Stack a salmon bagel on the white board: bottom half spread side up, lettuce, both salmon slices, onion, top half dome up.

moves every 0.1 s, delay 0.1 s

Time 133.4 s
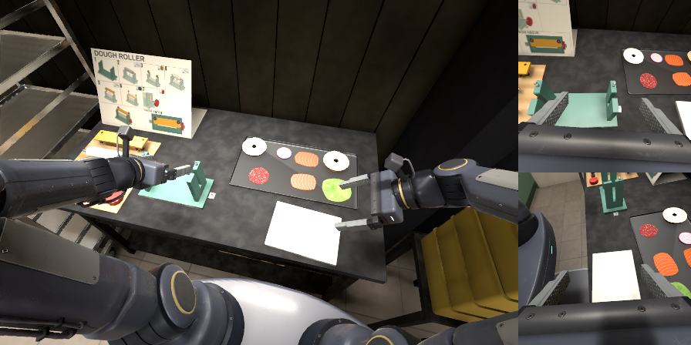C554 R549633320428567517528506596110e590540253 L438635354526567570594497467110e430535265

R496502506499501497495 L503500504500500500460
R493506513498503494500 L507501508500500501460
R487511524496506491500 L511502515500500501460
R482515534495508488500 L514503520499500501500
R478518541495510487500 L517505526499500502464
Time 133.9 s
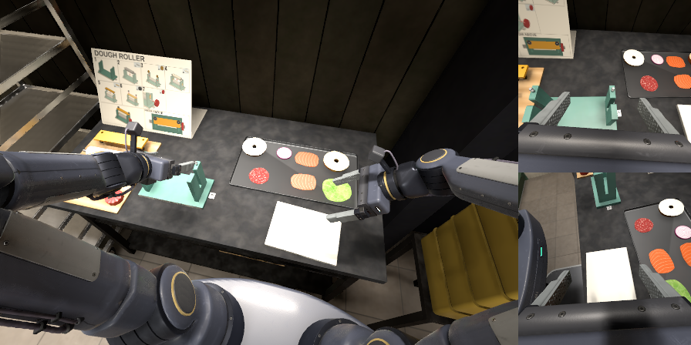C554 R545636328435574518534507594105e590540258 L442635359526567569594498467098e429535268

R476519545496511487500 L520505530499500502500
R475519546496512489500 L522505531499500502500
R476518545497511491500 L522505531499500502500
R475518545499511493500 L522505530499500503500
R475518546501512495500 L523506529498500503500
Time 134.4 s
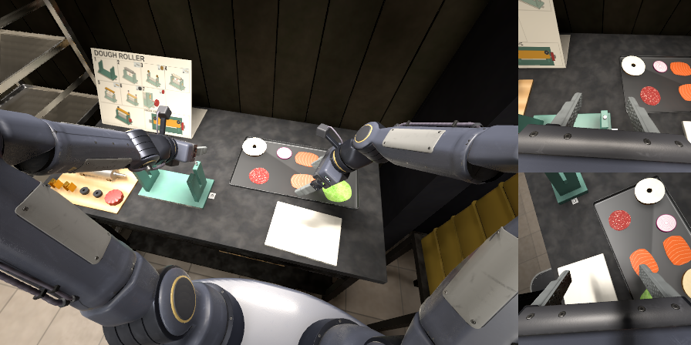C554 R533646350455587521552506585105e578544279 L452639375523570567594500467069e428538283

R474518547502512497500 L524507524496500505500
R475517547502512498500 L524509517493500506500
R475517546503512500500 L520508506490500506500e499508519
R473517547505512502500 L515508496488500506500e497507514
R474517547506512504500 L512507489488500506500e500504509
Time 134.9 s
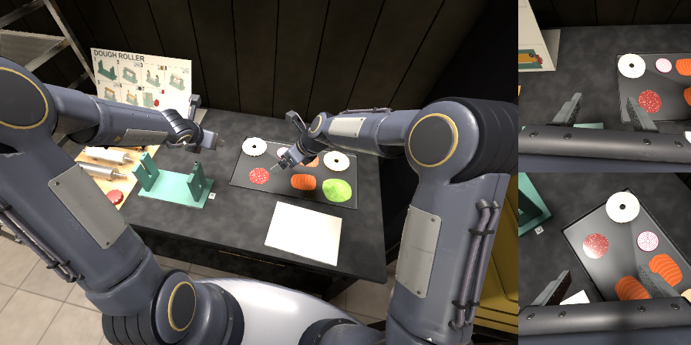C554 R519656375464587532568501573105e559553296 L463643383516580558594505467069e432542297

R474516547507512504500 L510506485489500506500e501504507
R475515546507512505500 L508505484490499506500
R476514543507511505500 L506504485491499505500
R483510533506508504500 L504502488493500503500
R489507522504506503500 L503501491495500502500
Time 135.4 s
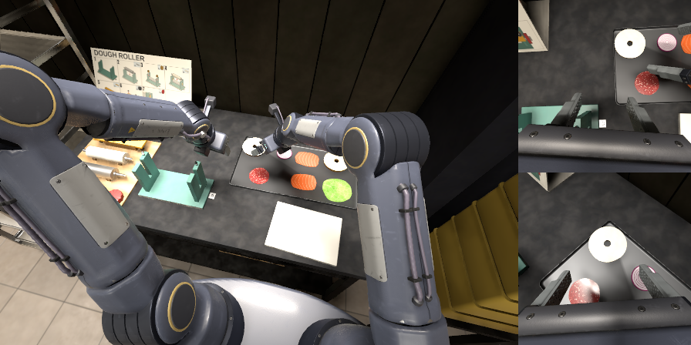C554 R506664398466581548581500558105e546568309 L467646377508590543594508466069e432543299

R496502510503503502500
hold
R502499499
hold
hold
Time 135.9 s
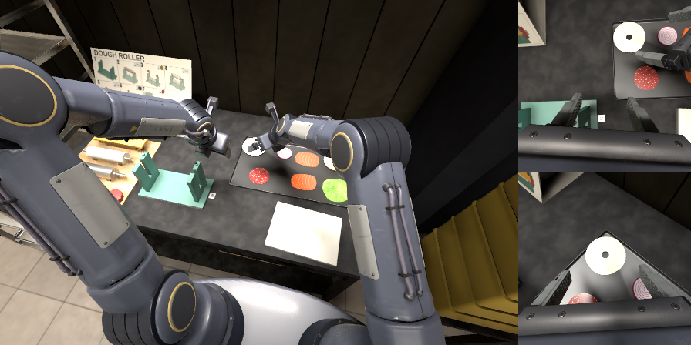C554 R504665402466578552583500555105e543572311 L468647375507591540594508466069e433543300

hold
L501499498
R502498498
L502498498
hold
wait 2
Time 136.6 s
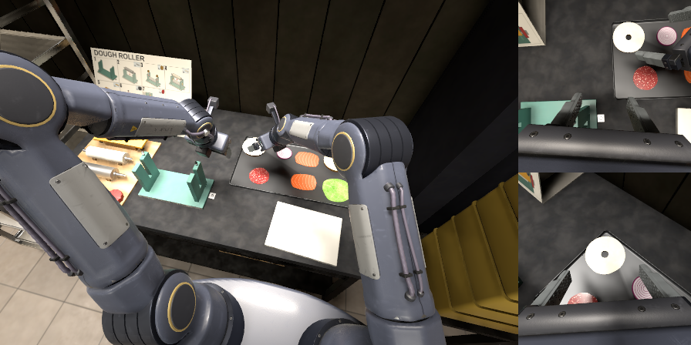C554 R504665402466578552583500555105e543572311 L468646375507591540594508466069e433543300

R497506504
R493513511
R488524520 L500500499
R484529525
R485532523500501500500
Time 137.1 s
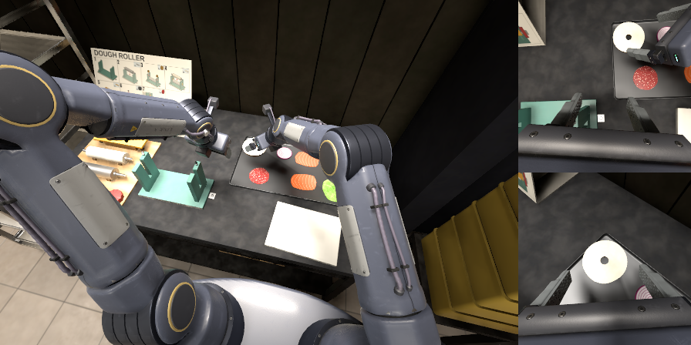C554 R500672408466578552583500555105e540579314 L468647375507591540594508466069e433543300

R489528517
R493522510
R497514505
R500506501
hold
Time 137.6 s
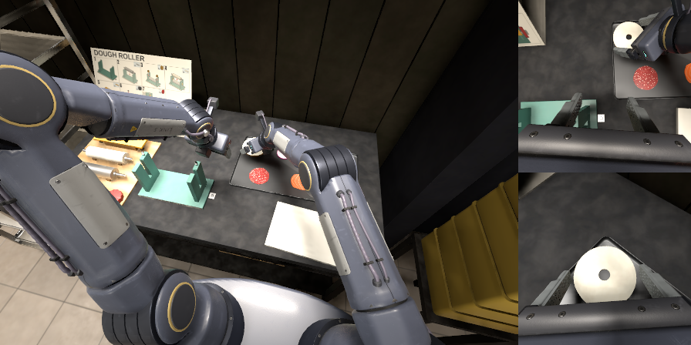C554 R496684415466579552584500555105e534597319 L468647375507591540594508466069e433543299

hold
R500499499500500500496
hold
hold
hold
R501499499500500500496
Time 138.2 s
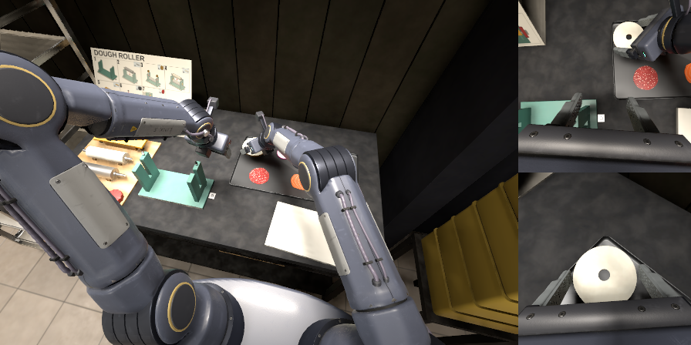C554 R496684415466579552584500555101e534598319 L468647375507591540594508466069e433543300

hold
R501499499500500501496
hold
R501499499501500500495
hold
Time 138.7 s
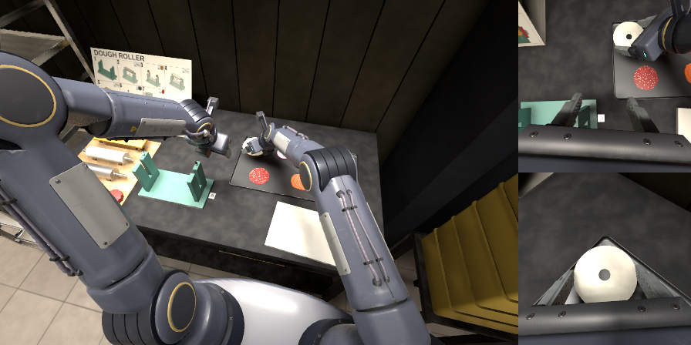C554 R496684415466578552584501555093e534598319 L468647375507591540594508466069e433543300

R500498498
R500493499
R501487498
R502479496
R503476494
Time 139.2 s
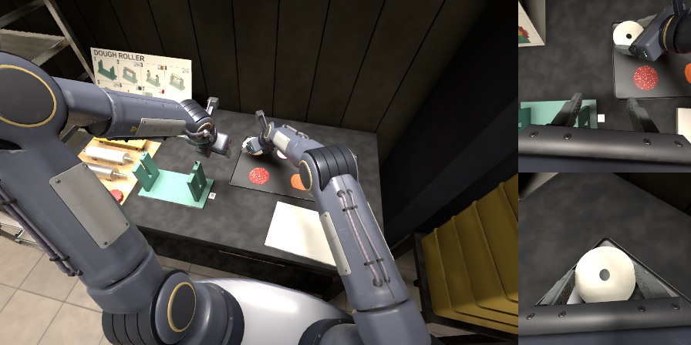C554 R496682415466578552584500555089e534596319 L468647375507591540594508466069e433543299

R503479494
R503485494
R502492496
hold
hold
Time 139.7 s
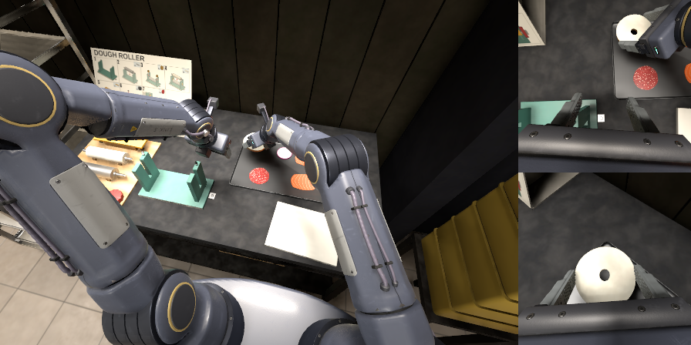C554 R497674413466578552584500555088e535588317 L468647375507591540594508466069e433543300

R504499491500501500500
R509498481500502500500
R514497469500504500500
R519497460500505500500
R521497454500505500500
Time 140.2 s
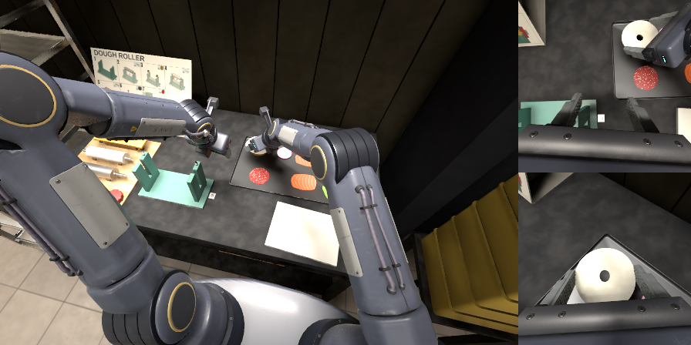C554 R500673406468578553585500552088e537581314 L468647375507591540594508466069e433543299

R523498452500506500500
R524499450499506500500
R523498449499506500500
R523498450500506500500
R523499450500507500500e523481486
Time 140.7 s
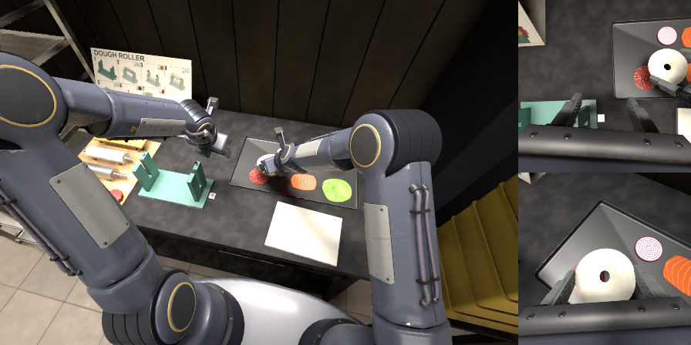C554 R511672382473578556590500543088e549564306 L468647375507591540594508466069e433543300

R524499449499507500500e521483486
R523498449499506500500e520484485
R524498449500506500500e521487486
R524498449500506500500e520489487
R524499449500507500500e519491488
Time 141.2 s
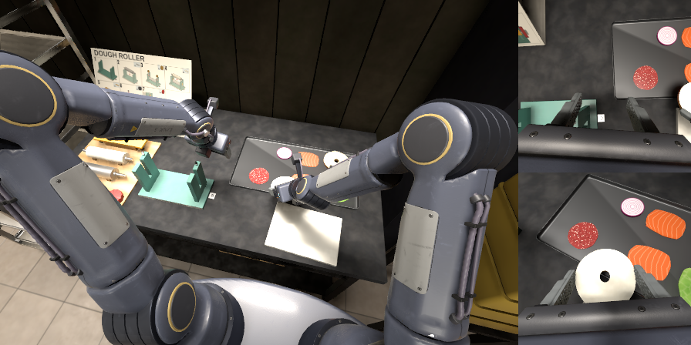C554 R523672357480578559594500533088e561555299 L468647375507591540594508466069e433543300

R523501450500507500500e517494491
R522505453500506500500e514500497
R519508458500505500500e512505504
R515510467499504500500e509509508
R510509478e506509508
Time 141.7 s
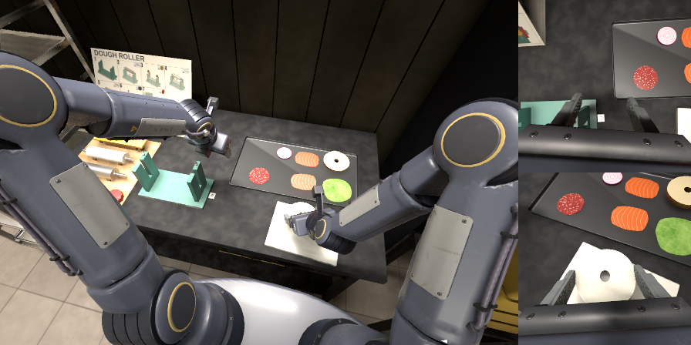C554 R534673333486578561597500522088e569554296 L468647375507591540594508466069e433543300

R505505490500501500500
R501501496
hold
hold
hold
